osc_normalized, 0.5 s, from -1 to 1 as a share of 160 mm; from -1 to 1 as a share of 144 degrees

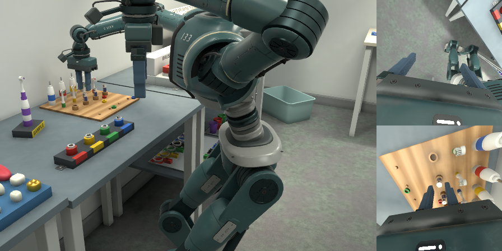R 490 -406 883, 0 0 -100, 86 -51 0, 28. L 234 345 1138, 0 0 -100, 0 -100 0, 110. Base. Camera 199 1117 1381, -7 -91 -40, -100 8 1

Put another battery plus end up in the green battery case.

[0.005, 0.002, -0.063, 0.000, 0.000, 0.000, 0.49, 0.000, 0.000, 0.000, 0.000, 0.000, 0.000, -1.00, 0.000, 0.000, 0.000]
